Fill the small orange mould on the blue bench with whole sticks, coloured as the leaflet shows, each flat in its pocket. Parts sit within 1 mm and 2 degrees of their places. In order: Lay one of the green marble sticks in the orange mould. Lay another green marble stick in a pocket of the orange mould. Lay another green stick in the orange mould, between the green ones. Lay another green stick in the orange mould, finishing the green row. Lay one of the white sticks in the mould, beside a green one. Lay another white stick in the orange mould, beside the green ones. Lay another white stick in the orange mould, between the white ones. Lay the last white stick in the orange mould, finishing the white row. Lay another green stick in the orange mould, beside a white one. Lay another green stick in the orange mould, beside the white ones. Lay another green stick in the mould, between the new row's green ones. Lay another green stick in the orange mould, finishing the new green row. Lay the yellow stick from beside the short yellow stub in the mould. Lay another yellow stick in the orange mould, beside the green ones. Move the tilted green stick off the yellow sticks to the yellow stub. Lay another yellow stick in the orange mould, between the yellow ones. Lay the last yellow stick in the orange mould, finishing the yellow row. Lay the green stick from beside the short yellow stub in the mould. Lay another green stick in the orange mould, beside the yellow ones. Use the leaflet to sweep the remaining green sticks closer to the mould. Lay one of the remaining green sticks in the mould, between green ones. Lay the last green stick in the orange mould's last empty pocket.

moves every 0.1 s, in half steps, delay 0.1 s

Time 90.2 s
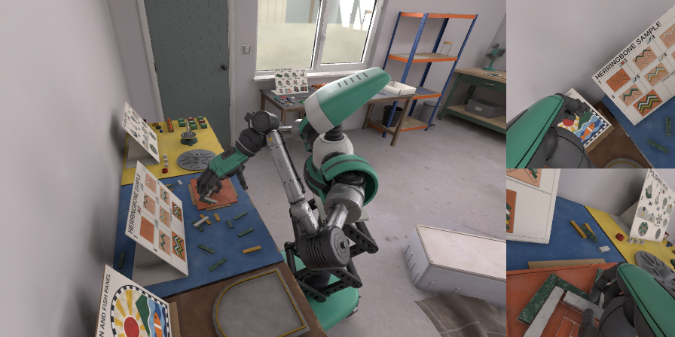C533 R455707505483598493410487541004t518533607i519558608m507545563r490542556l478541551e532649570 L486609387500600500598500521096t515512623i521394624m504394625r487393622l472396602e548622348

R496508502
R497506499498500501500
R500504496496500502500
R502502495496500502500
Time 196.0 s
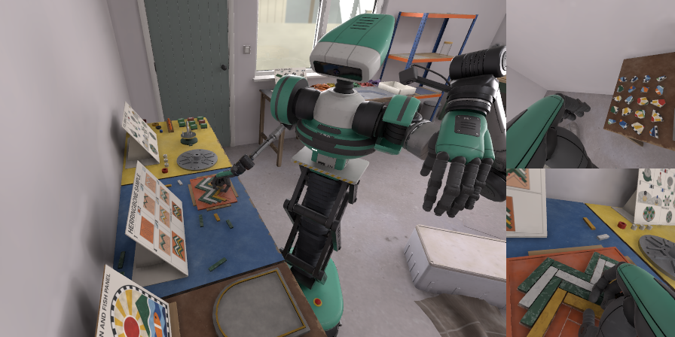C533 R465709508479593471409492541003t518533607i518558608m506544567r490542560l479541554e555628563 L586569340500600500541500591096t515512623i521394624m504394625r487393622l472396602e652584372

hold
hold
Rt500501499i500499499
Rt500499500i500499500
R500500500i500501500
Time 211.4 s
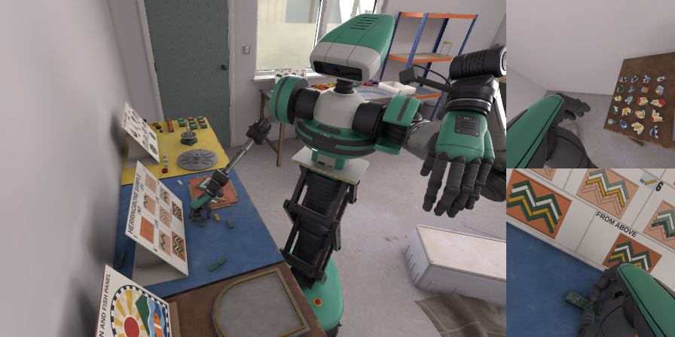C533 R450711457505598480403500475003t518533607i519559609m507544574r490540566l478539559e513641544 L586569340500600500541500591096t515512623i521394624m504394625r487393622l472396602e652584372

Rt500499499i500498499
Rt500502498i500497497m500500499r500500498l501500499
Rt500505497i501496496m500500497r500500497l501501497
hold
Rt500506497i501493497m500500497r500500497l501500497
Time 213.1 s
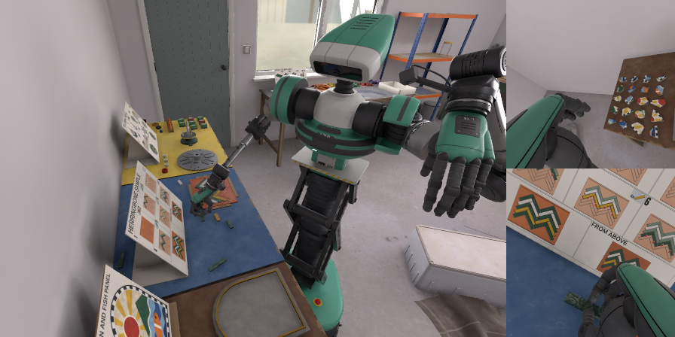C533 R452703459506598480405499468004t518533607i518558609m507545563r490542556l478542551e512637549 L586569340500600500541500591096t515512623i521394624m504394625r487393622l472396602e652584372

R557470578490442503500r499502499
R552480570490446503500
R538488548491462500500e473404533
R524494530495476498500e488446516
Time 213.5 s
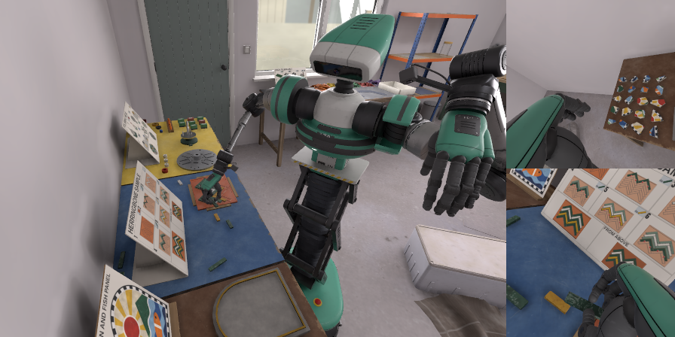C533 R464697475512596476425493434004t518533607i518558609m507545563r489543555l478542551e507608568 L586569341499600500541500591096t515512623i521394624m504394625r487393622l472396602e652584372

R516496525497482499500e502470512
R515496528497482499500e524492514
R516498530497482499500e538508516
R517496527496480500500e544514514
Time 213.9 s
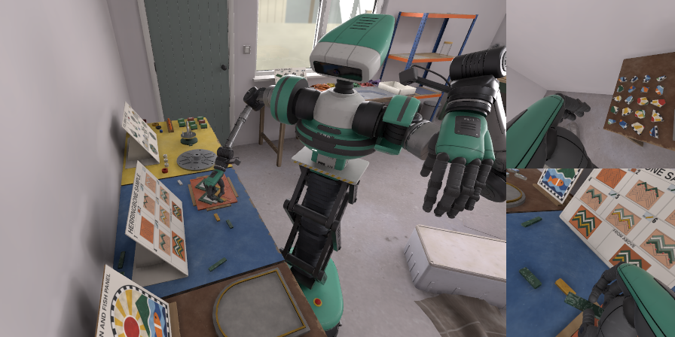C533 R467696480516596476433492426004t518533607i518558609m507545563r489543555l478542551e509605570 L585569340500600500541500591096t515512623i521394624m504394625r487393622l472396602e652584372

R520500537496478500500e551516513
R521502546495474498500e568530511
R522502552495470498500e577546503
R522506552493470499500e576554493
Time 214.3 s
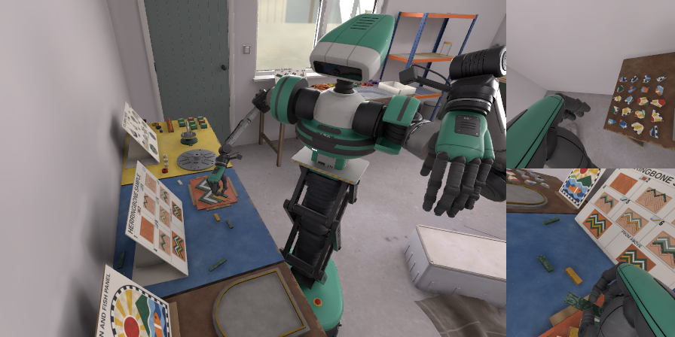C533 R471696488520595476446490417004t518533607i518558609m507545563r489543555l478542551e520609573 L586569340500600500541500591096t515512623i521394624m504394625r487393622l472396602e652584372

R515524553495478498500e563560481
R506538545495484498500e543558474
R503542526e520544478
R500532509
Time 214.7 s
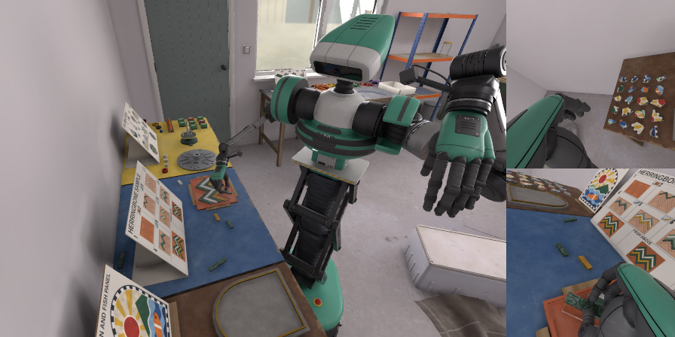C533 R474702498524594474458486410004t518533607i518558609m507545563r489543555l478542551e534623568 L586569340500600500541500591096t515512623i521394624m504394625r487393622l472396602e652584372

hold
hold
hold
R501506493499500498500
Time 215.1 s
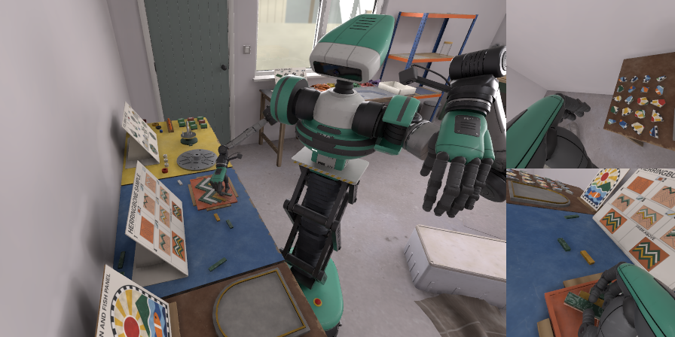C533 R474705498524594475459486410004t518533607i518558609m507545563r489543555l478542551e534624568 L586569340500600500541500591096t515512623i521394624m504394625r487393622l472396602e652584372

R499514485497500499500
R499514485
R497512490498500501500
R497510495
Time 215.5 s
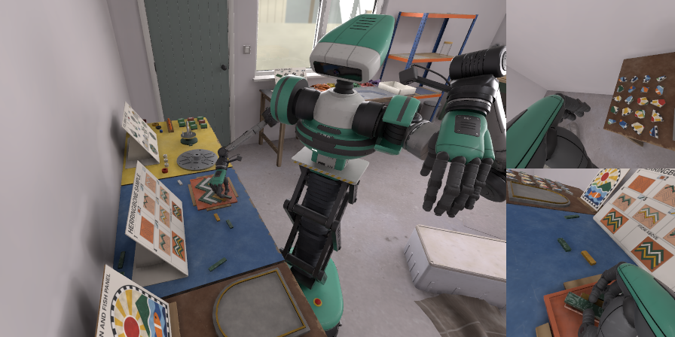C533 R474707495524593473459485410004t518533607i518558609m507545563r489543555l478542551e533626566 L585569340500600500541500591096t515512623i521394624m504394625r487393622l472396602e652584372

R498508496
R498506501501500502500
R497504504502500504500
R498504505502502504500
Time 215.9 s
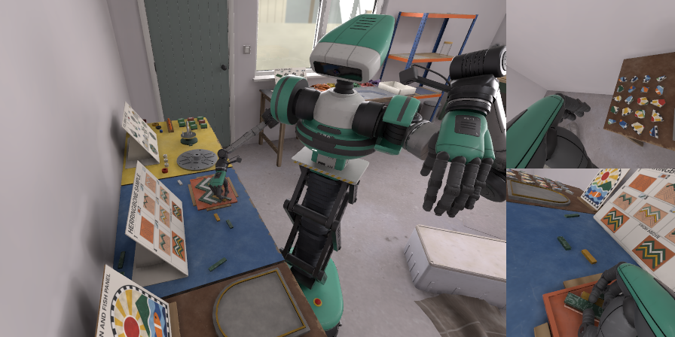C533 R473708495524593473459485410004t518533607i518558609m507545563r489543555l478542551e532627565 L586569340500600500541500591096t515512623i521394624m504394625r487393622l472396602e652584372

R497504506502502504500
hold
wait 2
R500500500
hold
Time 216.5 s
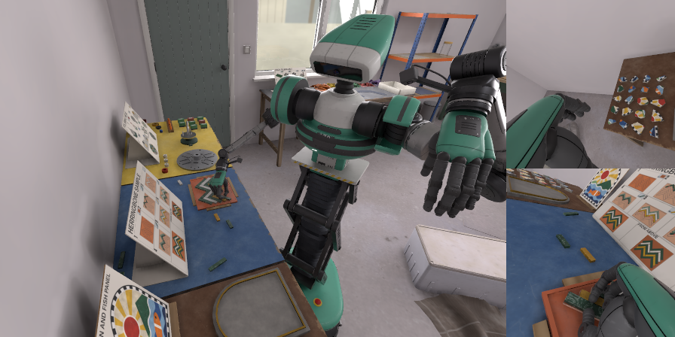C533 R473709496522594474458485410004t518533606i518558609m507545563r489543555l478542551e533627566 L586569340500600500541500591096t515512623i521394624m504394625r487393622l472396602e652584372

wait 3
Rt499504498i502492495
hold
hold
R500500500t499503498i501495497
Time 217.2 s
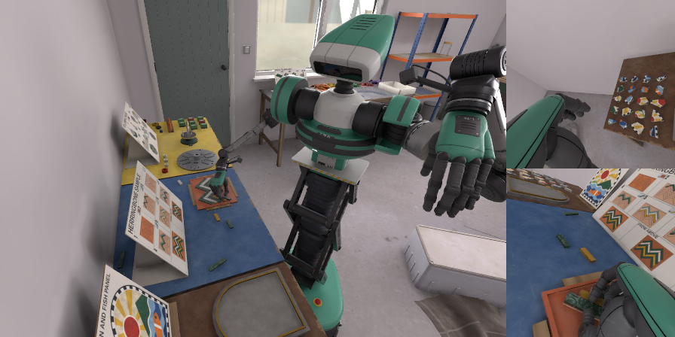C533 R473709496522594474458485410004t518533607i519558608m507545563r489543555l478542551e533627566 L586569340500600500541500591096t515512623i521394624m504394625r487393622l472396602e652584372

Rt500501499i500499499
Rt500499500i500501501
Rt500498500i499502501
Rt500497500i499503500
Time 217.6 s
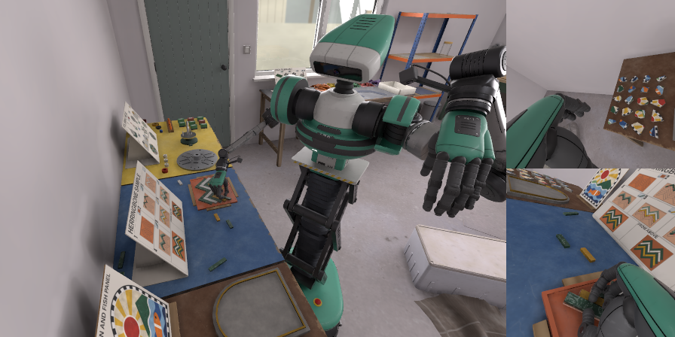C533 R473709496522594474458485410004t518533607i519559608m507545563r489543555l478542551e533627566 L586569340500600500541500591096t515512623i521394624m504394625r487393622l472396602e652584372

Rt500496500i499505499m500500501r500499501l500500501
Ri499507499m500499504r500499502
Rt499499500i499504500m500498507r500498506l501498505
Ri500502500m500498507r500500504l501498504
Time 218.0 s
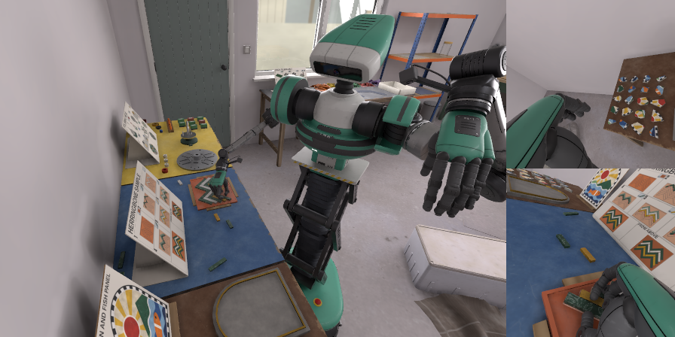C533 R473709496522594474458485410011t518528607i518565608m507544565r490542557l478542552e533627566 L586569340500600500541500591096t515512623i521394624m504394625r487393622l472396602e652584372

Rm499500506r500499503l501498505
Rm499500504r501498504l501499504
Rm500501503r500499505l501499504
Rm500500502l500500502
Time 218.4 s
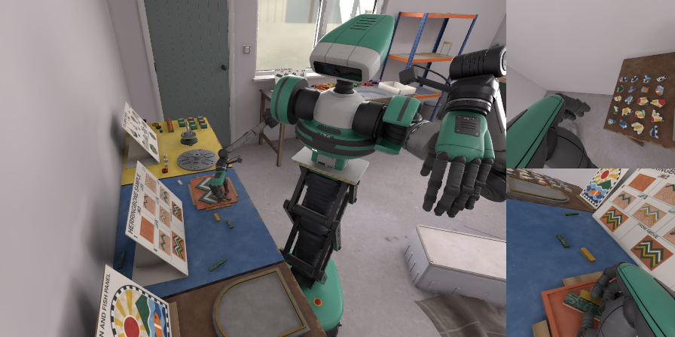C533 R473709496522594474458485410011t517529607i518566608m506543572r490541562l479539557e533627566 L586569340500600500541500591096t515512623i521394624m504394625r487393622l472396602e652584372

R500500500501500502500i500499500r500500502l500500501
R503502501508502510500
R504502498511502517500
R502500495
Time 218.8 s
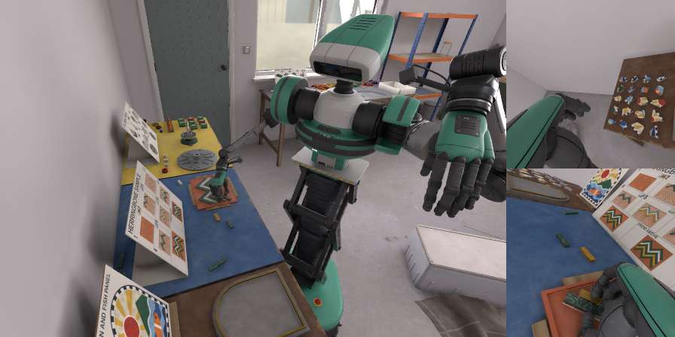C533 R473709496519595476458486410010t517529607i518565608m506543574r490540566l479539559e534626566 L586569340500600500541500591096t515512623i521394624m504394625r487393622l472396602e652584372

R499500494503500505500
R493500492
R492500493
R494500497i499501500
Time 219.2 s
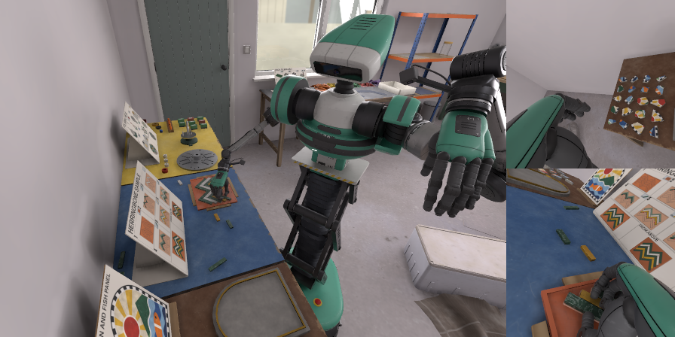C533 R472709495514597479459487410011t518528607i518565608m506543574r490540566l479539559e534626567 L586569340500600500541500591096t515512623i521394624m504394625r487393622l472396602e652584372

R494500497
R495500498
R496500500t499502499
R498500505t498502499
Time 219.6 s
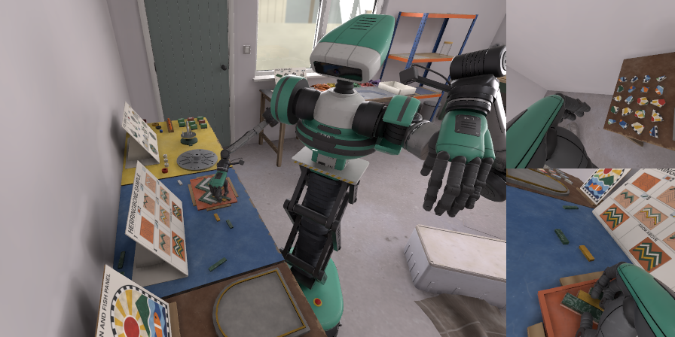C533 R471709495514597479459487410012t519527607i517565608m506543574r490540566l479539559e533626567 L586569340500600500541500591096t515512623i521394624m504394625r487393622l472396602e652584372

R503500510
R505500509t498502499i500499500
Rt500501500
Rt501500500
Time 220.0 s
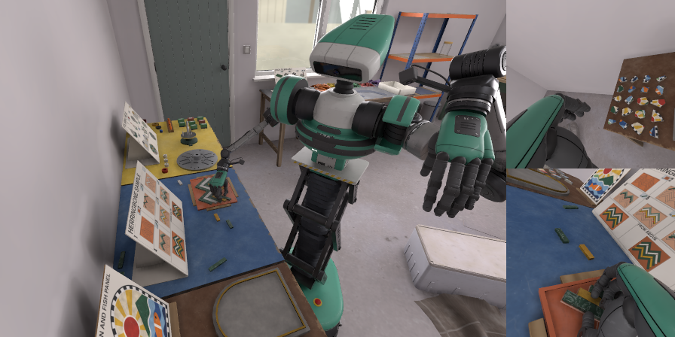C533 R472709496514597479459486410010t517529606i517566608m506543574r490540566l479539559e534625567 L586569340500600500541500591096t515512623i521394624m504394625r487393622l472396602e652584372

Rt501499500
hold
R504500498
R507500496
R504500495
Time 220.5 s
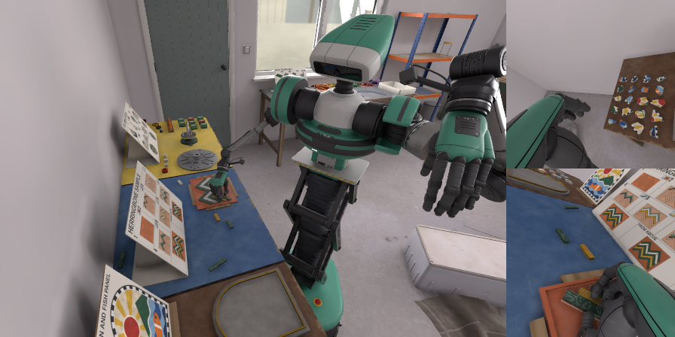C533 R472709496514597479459487410010t517529606i517565608m506543574r490540566l479539559e535625567 L586569340500600500541500591096t515512623i521394624m504394625r487393622l472396602e652584372

R499500494
R495500491
R493500492
R493500495
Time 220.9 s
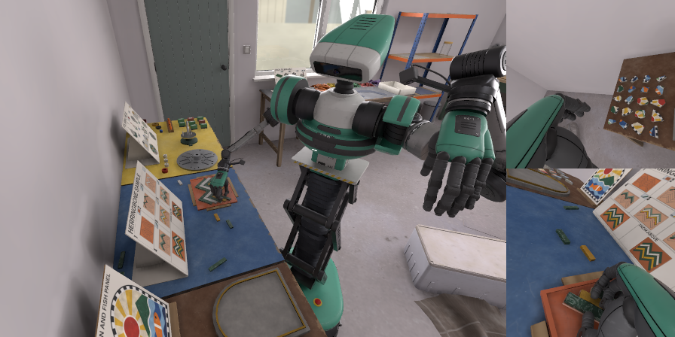C533 R472709495514597479459487410010t517529606i518565608m506543574r490540566l479539559e534626567 L586569340500600500541500591096t515512623i521394624m504394625r487393622l472396602e652584372

R491500496i500501500
hold
R495500498t498502500
R500500504t498503499
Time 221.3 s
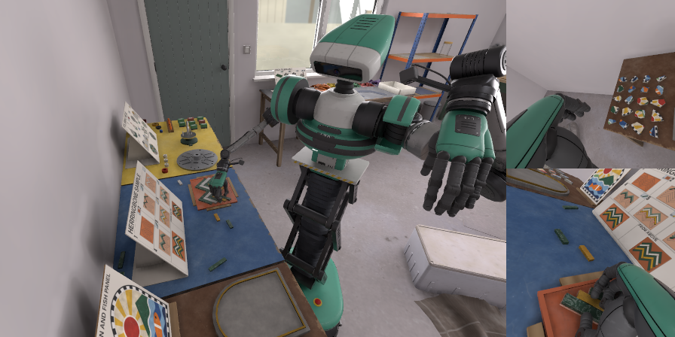C533 R471709495514597479459487410012t519527607i518565608m506543574r490540566l479539559e533626566 L586569341499600500541500591096t515512623i521394624m504394625r487393622l472396602e652584372

R503500510
R505500509t498503499
Rt500500499i500499500
Rt501499500
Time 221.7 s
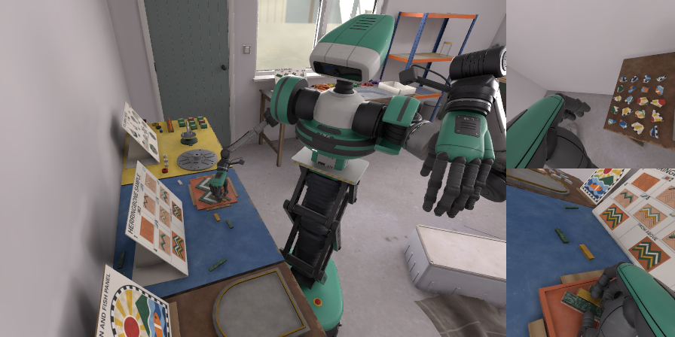C533 R472709496514597479459487410009t517530606i518566608m506543574r490540566l479539559e535626567 L586569340500600500541500591096t515512623i521394624m504394625r487393622l472396602e652584372

Rt501499500
R499494498
R498474492500498500500
R498456476500492500500e491492505
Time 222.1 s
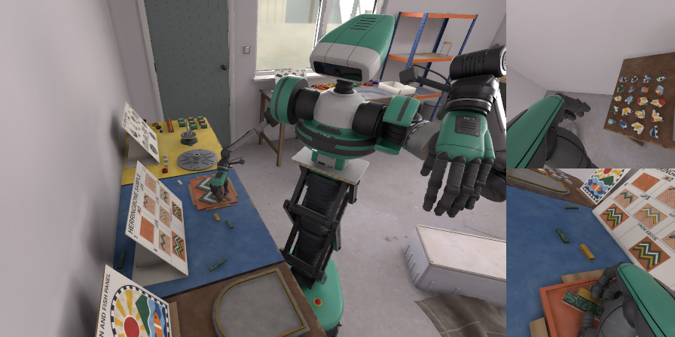C533 R472709496514597479459487410010t518529606i518565608m506543574r490540566l479539559e535625567 L586569340500600500541500591096t515512623i521394624m504394625r487393622l472396602e652584372

R494456435504480503500e464506492
R492468395506468503500
R490482373506460503500
R489490372506460503500
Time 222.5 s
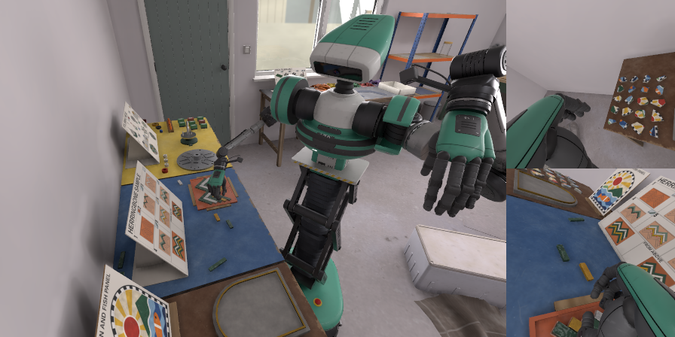C533 R471701484515597483471488405010t518529606i518565608m506543574r490540566l479539559e527626565 L586569341500600500541500591096t515512623i521394624m504394625r487393622l472396602e652584372

R489494372506460506500
R491496371504460507500
R492496370504460507500
R492496370504458507500
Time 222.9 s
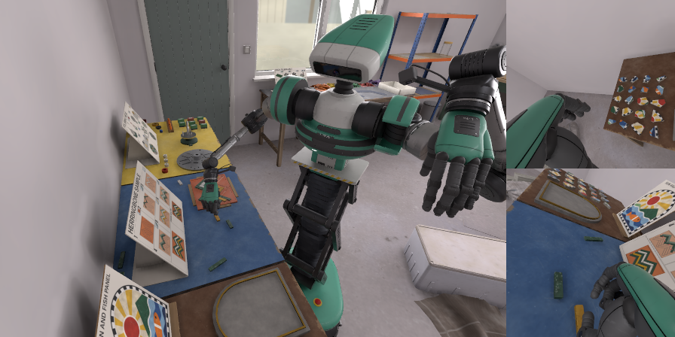C533 R469700458515599492500492400010t518529606i518565608m506543574r490540566l479539559e504631551 L585569340500600500541500591096t515512623i521394624m504394625r487393622l472396602e652584372

R492494370502458508500
R491496368501458506500
R494496369501460506500
R494496369500460509500
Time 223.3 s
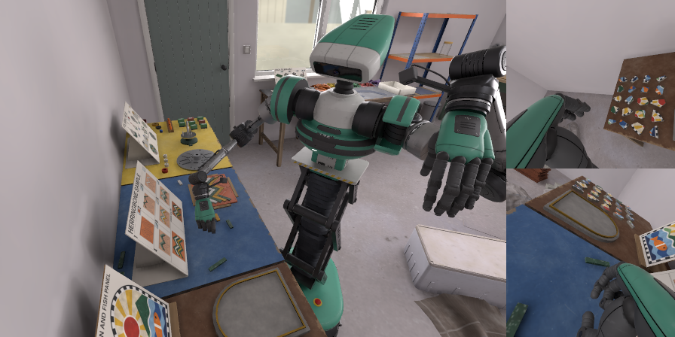C533 R467700428512599500533496406010t518529606i518565608m506543574r490540566l479539559e491638516 L586569340500600500541500591096t515512623i521394624m504394625r487393622l472396602e652584372

R492496370500460509500
R493496374500460509500
R493498392499466507500
R495502416499474507500
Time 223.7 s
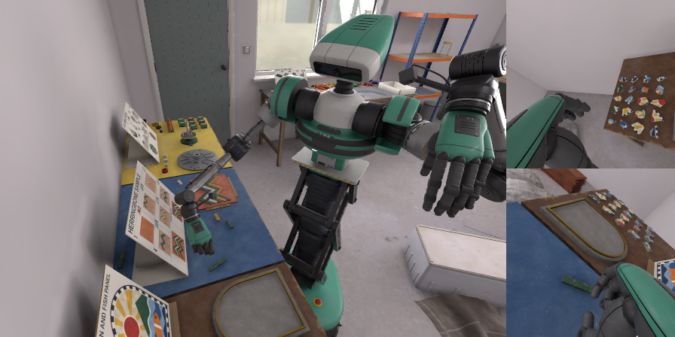C533 R465700405507600503556499417010t518529606i518565608m506543574r490540566l479539559e489635490 L586569340500600500541500591096t515512623i521394624m504394625r487393622l472396602e652584372

R495508446498482505500
R499510469499490503500
R500508488499496503500
hold
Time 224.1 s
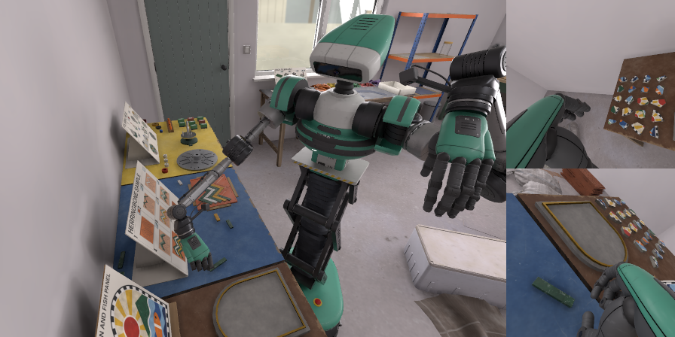C533 R465701392504600503568500426010t518529606i518565608m506543574r490540566l479539559e492623466 L586569340500600500541500591096t515512623i521394624m504394625r487393622l472396602e652584372

hold
R498500501
hold
hold
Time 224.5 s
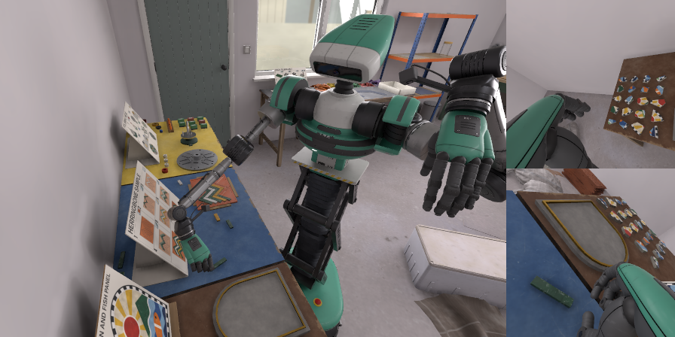C533 R464702392503600503568500427010t518529606i518565608m506543574r490540566l479539559e492623466 L586569340500600500541500591096t515512623i521394624m504394625r487393622l472396602e652584372

R517508511
R537516525
R547524536
R544524535
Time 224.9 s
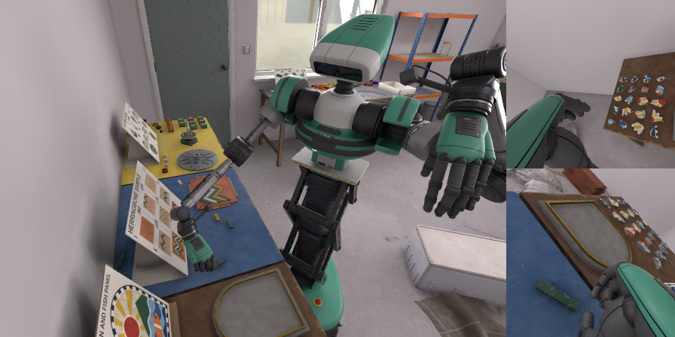C533 R468703394502600503568501427010t518529606i518565608m506543574r490540566l479539559e492629473 L586569340500600500541500591096t515512623i521394624m504394625r487393622l472396602e652584372

R535528526
R521528514
R509522504
R503516501
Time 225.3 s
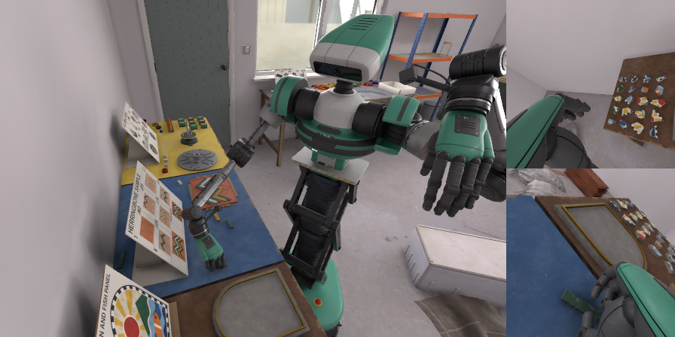C533 R475709399502600503568500426010t518529606i518565608m506543574r490540566l479539559e494636482 L586569340500600500541500591096t515512623i521394624m504394625r487393622l472396602e652584372

R500508500
hold
R501500502
hold
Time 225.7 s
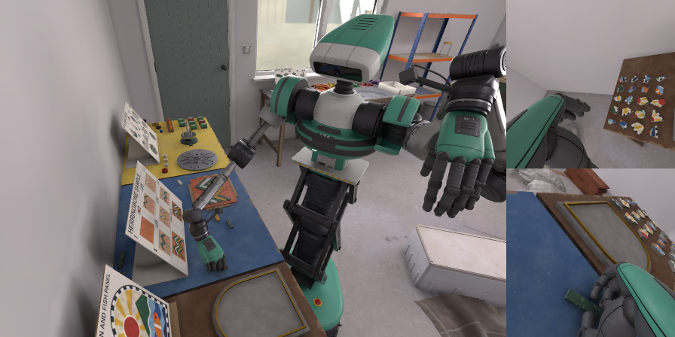C533 R475711399503600503568500426010t518529606i518565608m506543574r490540566l479539559e494636481 L586569340500600500541500591096t515512623i521394624m504394625r487393622l472396602e652584372

Rt500501500i500499500
Rt500505500i500495500
hold
Ri501495500
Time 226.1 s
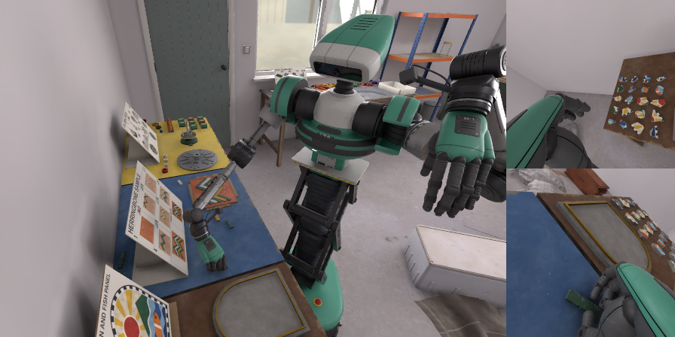C533 R476711399503600503568500427006t518532606i518562608m506543574r490540566l479539559e494636481 L586569340500600500541500591096t515512623i521394624m504394625r487393622l472396602e652584372

Ri501495500
Rt500501500i501495500
Rt500498500i500498499
Rt500502498i500497497m500500498r500500498l500500499
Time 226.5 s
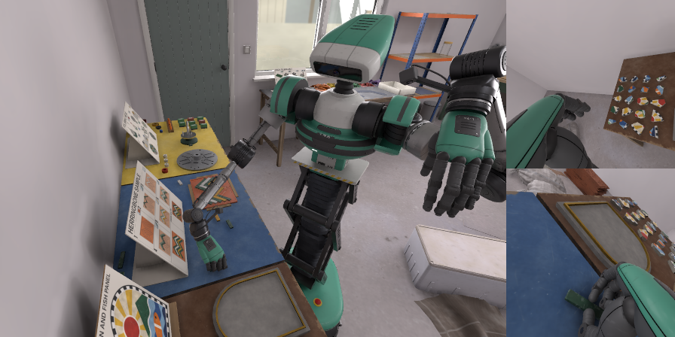C533 R476711399503600503568500426003t518533607i519559609m506543574r490540566l479539559e494636481 L586569340500600500541500591096t515512623i521394624m504394625r487393622l472396602e652584372

Rt501504497i501496496m500500497r500500497l501500497
Ri501497498m500500497r500500497
Rt501505498i501494498m500500497r500500497l501501497
Rt500505498m500500497r500500497l501501497
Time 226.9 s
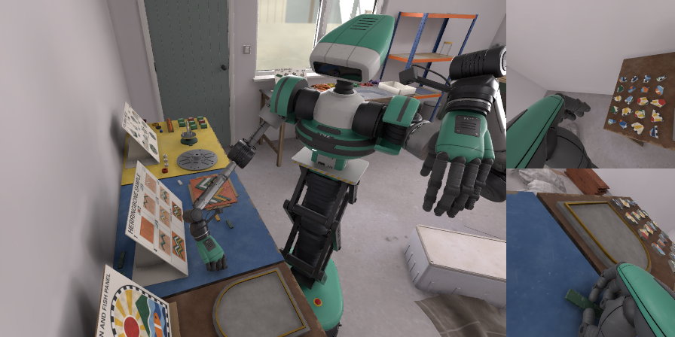C533 R475711399503600503568500426003t518533606i519559608m506543571r490540562l479539556e494636481 L586569340500600500541500591096t515512623i521394624m504394625r487393622l472396602e652584372

Rm500500497r500500497
Rm500500497r500500497l500500498
hold
Rm500500497r500501497l500500498
R500496500
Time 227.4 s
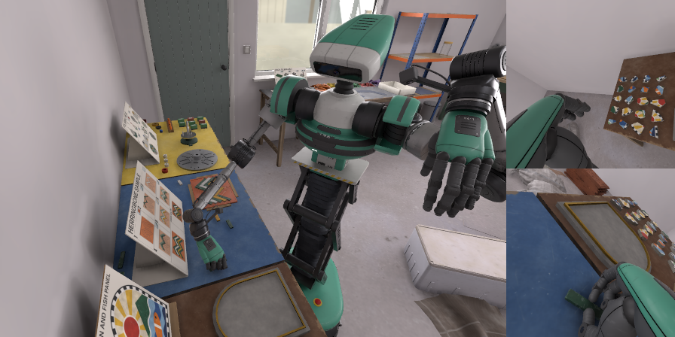C533 R476711399503600503568500427003t518533606i518559608m506543567r490540559l479540553e494636481 L586569340500600500541500591096t515512623i521394624m504394625r487393622l472396602e652584372

R500488500
R499472507500502500500m500501498r499501499l500501499
R497456520499506498500
R494456556498516496500
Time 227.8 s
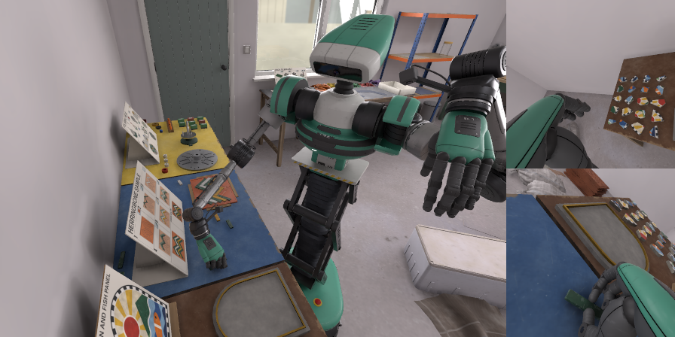C533 R475707400502600503567500426003t518533606i518559608m506544564r490541557l479541552e493637486 L586569340500600500541500591096t515512623i521394624m504394625r487393622l472396602e652584372

R490466599500528496500m500501499r500502499l500501499
R487480630500534496500
R486490637499536494500
R487496639498536492500
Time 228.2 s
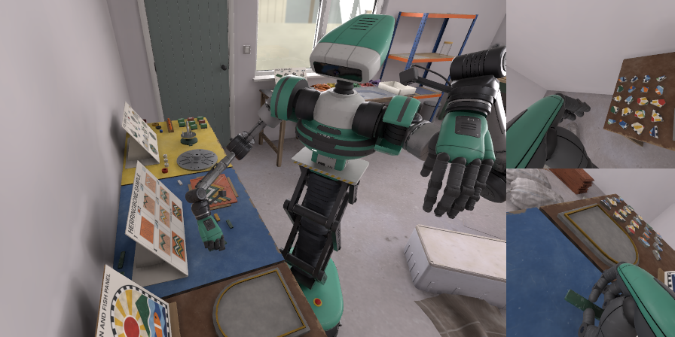C533 R474701417505600501554499416004t518533606i518559608m506545563r490543556l478542551e491640508 L586569340500600500541500591096t515512623i521394624m504394625r487393622l472396602e652584372

R488498637498538492500
R488498637499538494500
R487500639499536494500
R487500639497536495500
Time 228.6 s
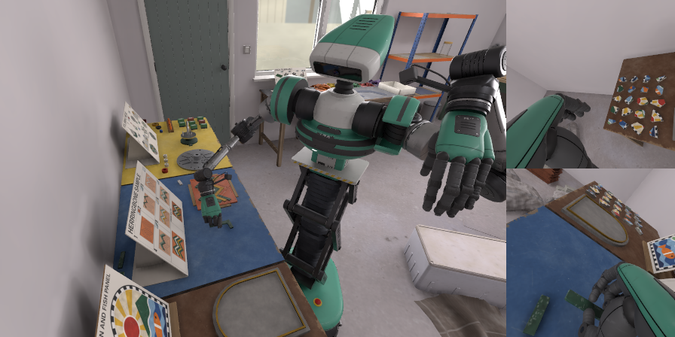C533 R472700445509600498530495405004t518533606i518559608m506545563r490543556l478542551e496634539 L586569340500600500541500591096t515512623i521394624m504394625r487393622l472396602e652584372

R487500639497538495500
R487498639497538495500
R486500640497536495500
R487500642498536496500
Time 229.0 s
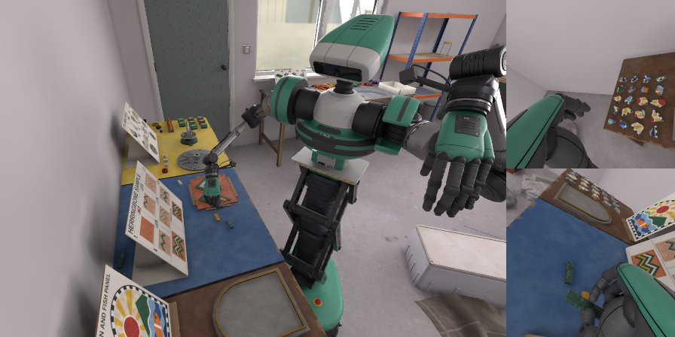C533 R469699476511599491501491400004t518533606i518559608m506545563r490543556l478542551e514623563 L586569340500600500541500591096t515512623i521394624m504394625r487393622l472396602e652584372

R487500642498538496500e611498535
R487502642498538496500e621524509
R488504641496538497500e613538486
R491512626496534497500e585532481
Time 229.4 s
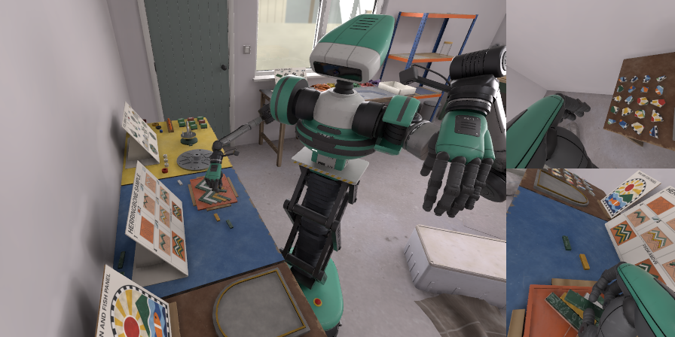C533 R466698500511599487478489403004t518533606i518559608m506545563r490543556l478542551e531624568 L586569340500600500541500591096t515512623i521394624m504394625r487393622l472396602e652584372

R495518603498526496500e550518486
R496528568499518498500e520512491
R499532535
R498526513
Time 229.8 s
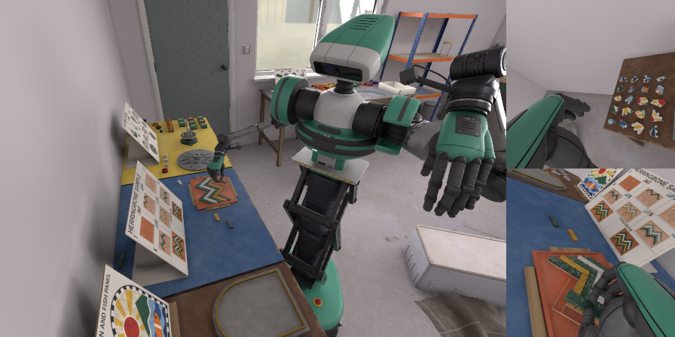C533 R465701521509598482460487409004t518533606i518559608m506545563r490543556l478542551e544628565 L586569340500600500541500591096t515512623i521394624m504394625r487393622l472396602e652584372

hold
hold
hold
R499504498501502497500
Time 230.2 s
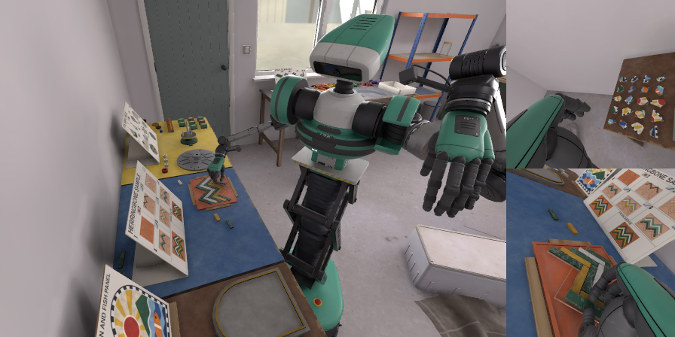C533 R465705522509598482459487410004t518533606i518559608m506545563r490543556l478542551e543629564 L586569340500600500541500591096t515512623i521394624m504394625r487393622l472396602e652584372

R495510496500502496500
R494512494500500496500
R496510493
R497510495
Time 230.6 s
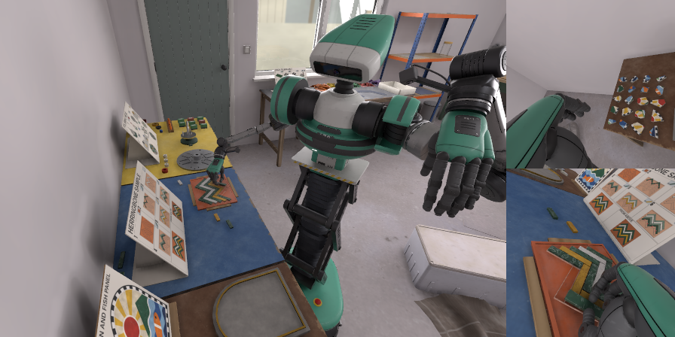C533 R464707522511598482459488410004t518533606i518559608m506545563r490543556l478542551e541630563 L586569340500600500541500591096t515512623i521394624m504394625r487393622l472396602e652584372

R498508496
R497506499
R499504503501502502500
R497502504502502504500
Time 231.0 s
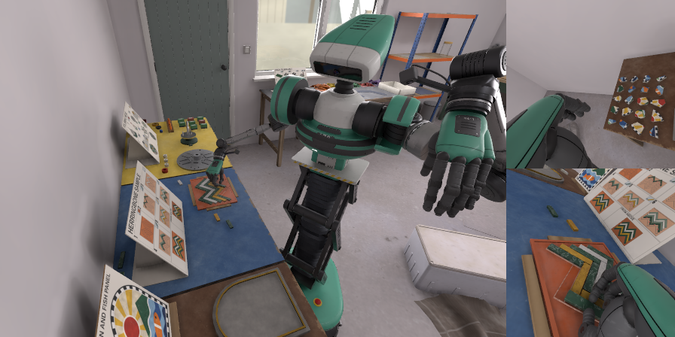C533 R463708521511598482459488410004t518533606i518559608m506545563r490543556l478542551e540631563 L586569340500600500541500591096t515512623i521394624m504394625r487393622l472396602e652584372

R498502505503500505500
R497502504502500504500
hold
hold
